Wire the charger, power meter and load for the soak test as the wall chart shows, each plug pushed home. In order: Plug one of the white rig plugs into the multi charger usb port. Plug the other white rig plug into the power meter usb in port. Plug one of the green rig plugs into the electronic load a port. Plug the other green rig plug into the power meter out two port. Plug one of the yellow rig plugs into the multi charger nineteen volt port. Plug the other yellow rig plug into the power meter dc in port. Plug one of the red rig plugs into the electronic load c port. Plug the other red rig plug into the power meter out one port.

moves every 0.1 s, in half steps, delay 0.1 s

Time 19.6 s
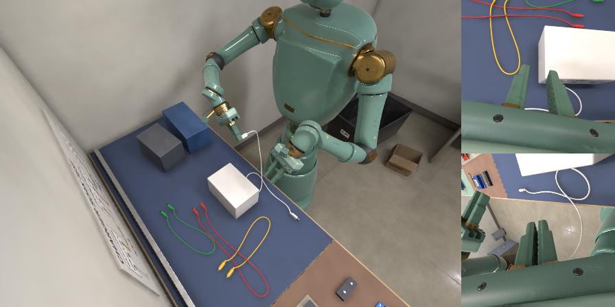C551 R498689422546571446455571555003e471660524 L524696378444577468450500587024e617690403

hold
hold
hold
hold
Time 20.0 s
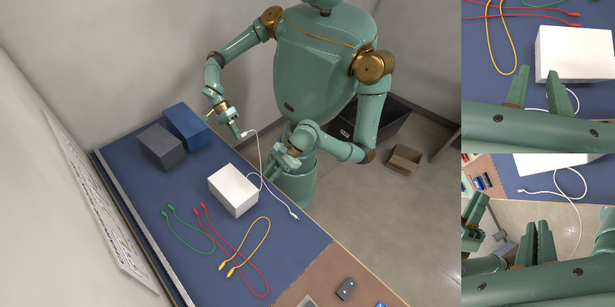C551 R498689423546571446456571555003e471660525 L524696379444577469451500587024e617690404

hold
hold
hold
hold
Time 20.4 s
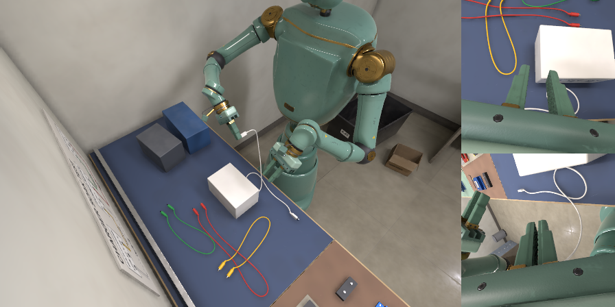C551 R498689423546571446456571555003e471660525 L524696379444577469451500587024e617690404

Le505492487
L500498500e516476463
Le522460446
L500498500e523454442
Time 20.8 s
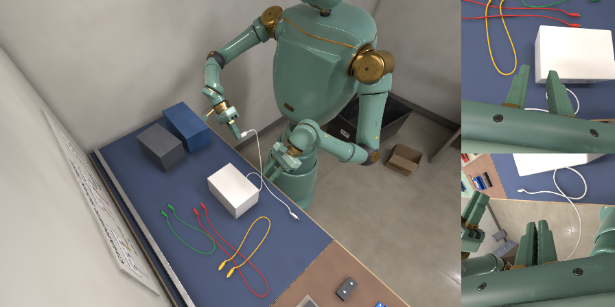C551 R498689423546571446456571555003e471660525 L524696379444577469451500587024e618687400

Le520450443
Le513462459
hold
hold
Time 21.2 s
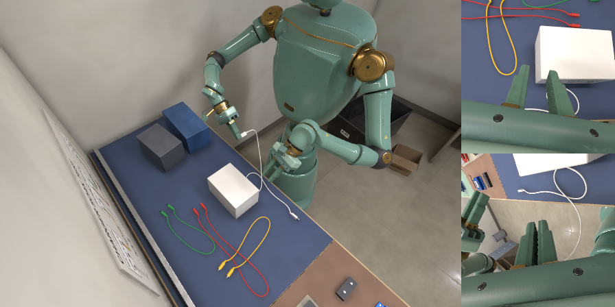C551 R498689423546571446456571555003e471660525 L524696379444577469451500587024e622678389

R499500497 L497492523511500501506
R497500496499498502500 L491482545524496502500
R497498496 L485472565537494504500
L482468579545494504500
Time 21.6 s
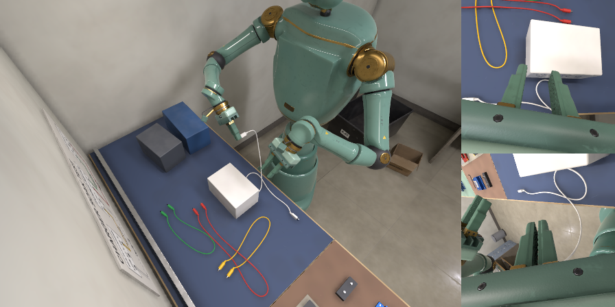C551 R498689423546571446455571555003e471660525 L523694385444579477449489586030e620678389

L479462589549496506500
L479460593551498507500
L478458595552500510500
L477458592552502513500
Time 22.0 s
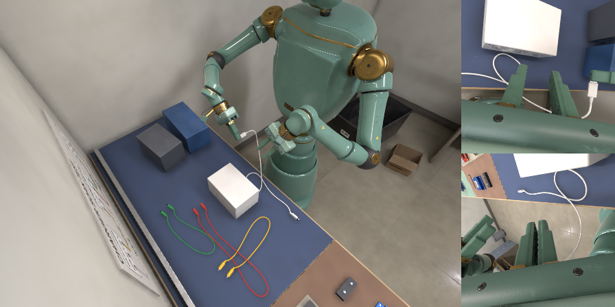C551 R498689423546571446455571554003e471660524 L518686404440580504448458574030e612679390

L475460591550504513500
L471468587545504513500e474528536
L467494564529502509500e473532545
L465518540513502505500
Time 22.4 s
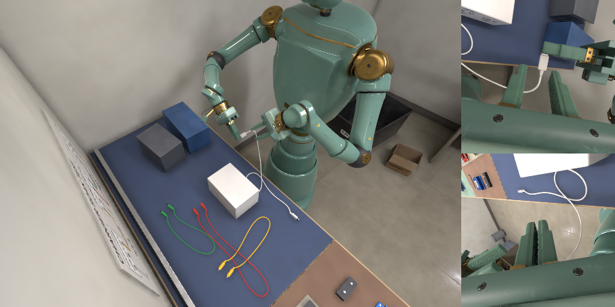C551 R498689423546571446455571554003e471660524 L512679422434569530454432556030e607682394

L476518519
hold
hold
hold
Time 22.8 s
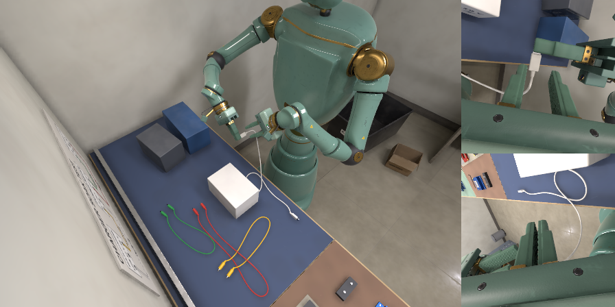C551 R498689423546571446455571554003e471660524 L508682425433567532455429555030e603686399

L500500500
hold
R499500502
hold
R499498502
hold
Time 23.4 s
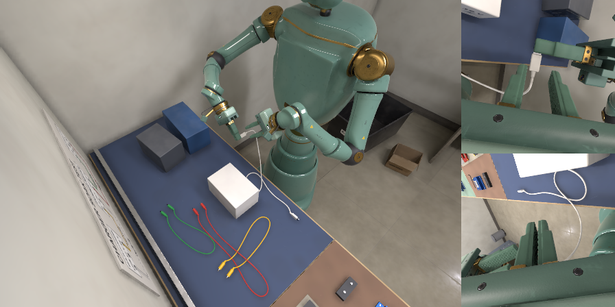C551 R497689423546571446455571554003e471660524 L508682425433567532455429555030e603686399

hold
hold
L493514510503498499500
L482530517
L476534519
